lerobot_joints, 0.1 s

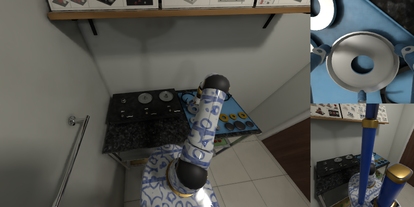R joints 30 50 -1 83 0 46 -33, 528 -279 36, 0 -1 -100, 100 5 0, 117, tips 0 -66 148, 58 33 147, -57 33 148. Torso joints 576. Base. Camera 17 141 757, 64 -9 -76, -13 -99 0
{"j1.pos": 29.8, "j2.pos": 50.3, "j3.pos": -1.2, "j4.pos": 83.2, "j5.pos": 0.4, "j6.pos": 46.0, "j7.pos": -33.5, "grip.pos": 82, "thumb_x.pos": 0.0, "thumb_y.pos": -66.5, "thumb_z.pos": 147.5, "index_x.pos": 58.3, "index_y.pos": 33.4, "index_z.pos": 147.5, "middle_x.pos": -57.5, "middle_y.pos": 32.6, "middle_z.pos": 148.1, "t1.pos": 576.5, "forward.pos": 0.0, "left.pos": 0.0, "turn_left.pos": 0.0}

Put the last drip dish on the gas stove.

{"j1.pos": 28.3, "j2.pos": 44.8, "j3.pos": -0.5, "j4.pos": 84.7, "j5.pos": -0.3, "j6.pos": 50.0, "j7.pos": -34.1, "grip.pos": 72, "thumb_x.pos": 0.0, "thumb_y.pos": -55.1, "thumb_z.pos": 149.1, "index_x.pos": 40.8, "index_y.pos": 24.2, "index_z.pos": 148.5, "middle_x.pos": -41.2, "middle_y.pos": 24.5, "middle_z.pos": 149.5, "t1.pos": 576.6, "forward.pos": 0.0, "left.pos": 0.1, "turn_left.pos": 0.0}
